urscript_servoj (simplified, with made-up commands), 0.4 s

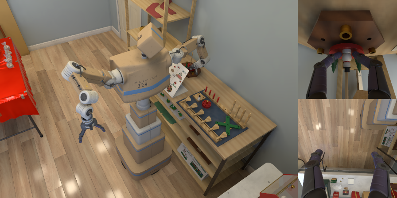R joints -6 133 0 103 -70 39 23, 287 -520 345, 0 0 -100, 0 100 0, 126, tips 0 -74 146, 0 74 147. L joints 73 109 -138 90 -59 -20 148, -178 678 70, -63 23 -74, -32 -95 -1, 27, tips 0 21 146, 0 -22 146. Torso joints 564. Base. Camera 1075 -633 1417, -59 38 -72, 52 85 2
right: servoj([-0.1050, 2.3143, 0.0050, 1.8054, -1.2257, 0.6808, 0.4040])
right: rq_move(0)
right: set_thumb([0.000, -0.074, 0.146])
right: set_index([0.000, 0.074, 0.147])
left: servoj([1.2744, 1.8979, -2.4171, 1.5706, -1.0298, -0.3418, 2.5803])
left: rq_move(201)
left: set_thumb([0.000, 0.021, 0.146])
left: set_index([0.000, -0.022, 0.146])
set_torso([0.564])
set_base([0.000, 0.000, 0.0000])

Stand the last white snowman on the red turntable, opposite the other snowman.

left: rq_move(145)
left: set_thumb([0.000, 0.037, 0.146])
left: set_index([0.000, -0.035, 0.146])
